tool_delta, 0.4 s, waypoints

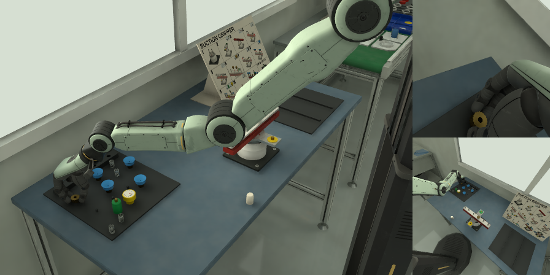R -408 889 957, 0 100 0, -98 0 21, 21, tips 19 36 148, 31 76 149, 8 76 150, -13 48 80. Base. Camera 916, 0 57 82, 100 1 0

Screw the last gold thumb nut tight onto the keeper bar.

R500499490500500500483t501511497i499495499m500496499r500500495 B500500500
